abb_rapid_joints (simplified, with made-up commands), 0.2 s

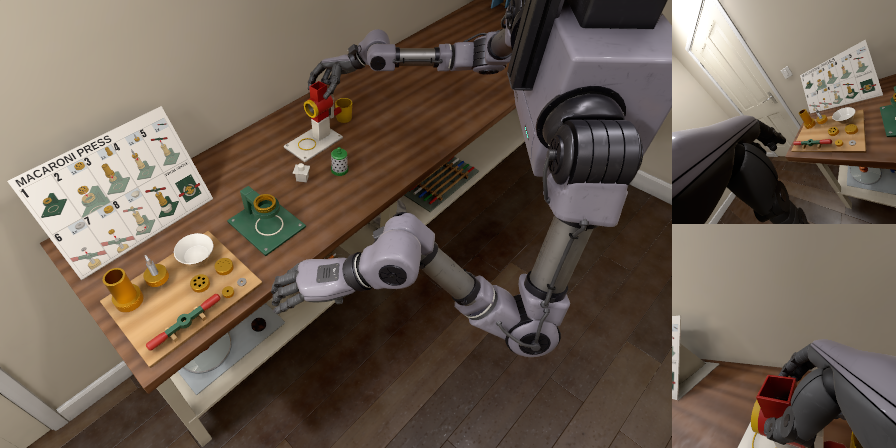R joints -2 47 95 46 -36 60, 549 -499 1006, 45 53 -72, 76 -65 1, 49, tips 15 15 125, 23 78 126, 5 79 126, -11 40 66, -27 38 59. L joints -2 16 135 12 -78 14, 471 297 1083, 28 -8 -96, -96 -2 -28, 96, tips 15 12 123, 26 -105 124, 5 -106 125, -16 -106 122, -40 -102 103. Torso joints 641. Base. Camera 350 791 1854, 8 -65 -75, -100 -9 -3
T_ROB_R: MoveAbsJ [-2.3,47.4,94.6,45.8,-35.6,59.6], v10, fine, tool0;
T_ROB_R: g_MoveTo 48.9;
T_ROB_R: Set_thumb [14.9,14.8,124.6];
T_ROB_R: Set_index [23.3,78.5,125.7];
T_ROB_R: Set_middle [5.0,78.8,125.6];
T_ROB_R: Set_ring [-11.3,39.7,66.0];
T_ROB_R: Set_little [-27.0,37.5,59.3];
T_ROB_L: MoveAbsJ [-1.8,15.7,134.5,11.9,-77.9,14.4], v10, fine, tool0;
T_ROB_L: g_MoveTo 96.0;
T_ROB_L: Set_thumb [15.0,12.0,123.1];
T_ROB_L: Set_index [25.9,-105.4,124.4];
T_ROB_L: Set_middle [5.0,-106.2,125.3];
T_ROB_L: Set_ring [-16.1,-106.4,121.7];
T_ROB_L: Set_little [-39.7,-102.0,103.2];
Set_torso [641.3];
Set_base [0.0,0.0,0.0];

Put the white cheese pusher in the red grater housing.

T_ROB_R: MoveAbsJ [-5.1,52.1,96.4,47.6,-33.8,62.7], v100, fine, tool0;
T_ROB_R: g_MoveTo 49.1;
T_ROB_R: Set_thumb [14.8,14.2,124.6];
T_ROB_R: Set_index [23.7,79.1,125.7];
T_ROB_R: Set_middle [5.0,79.2,125.6];
T_ROB_R: Set_ring [-11.6,39.8,65.5];
T_ROB_R: Set_little [-27.4,37.8,59.0];
T_ROB_L: MoveAbsJ [-1.8,15.3,134.5,11.7,-78.0,14.2], v10, fine, tool0;
Set_base [-0.1,-0.2,0.0];
